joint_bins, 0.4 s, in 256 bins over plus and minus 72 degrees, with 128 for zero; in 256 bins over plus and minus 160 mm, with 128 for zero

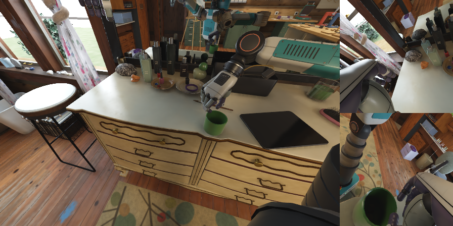R joints 76 95 -70 116 127 -78 -75, 340 -347 964, 2 0 -100, -6 100 0, 10, tips 17 27 104, 18 68 105, 7 36 86, -9 32 78, -18 32 70. L joints 122 2 -77 66 75 -97 63, 577 -105 1239, 0 0 -100, -100 0 0, 93, tips 15 10 122, 21 -103 119, 4 -105 123, -13 -106 119, -28 -102 98. Torso joints 343. Camera 131 -42 1262, 63 -37 -68, -51 -86 0

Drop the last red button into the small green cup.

127 111 132 114 116 141 141 27 128 128 128 128 128 128 128 128 128 128 128 128 128 128 128 128 128 128 128 128 128 128 255 128 128 128 128 128 128 128 128 128 128 128 128 128 128 128 128
